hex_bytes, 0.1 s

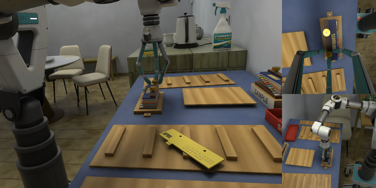R 38 204 750, 0 100 0, -72 0 70, 31, tips 0 -22 199, 19 11 200, -19 11 200. Camera 1084, -3 32 95, 100 8 0

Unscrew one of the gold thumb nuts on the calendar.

8038038008037FFAD0DE380081A8077DF7EC8008207EE800
